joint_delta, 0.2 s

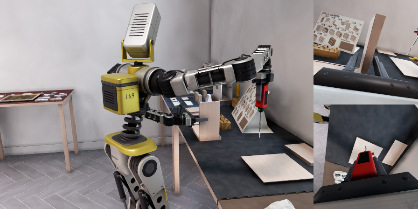R joints 116 60 -107 84 -79 98 -72, 469 -386 1120, -1 -1 -100, 100 7 -1, 42. L joints 32 28 -81 105 -60 -44 99, 456 -39 940, 85 -53 -1, -53 -85 0, 44. Torso joints 464. Base. Camera -685 -1105 1432, 58 77 -25, 80 -61 -3

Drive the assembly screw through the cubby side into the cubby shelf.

R501500501500500501501490 L500500500500500500500460 B500500500
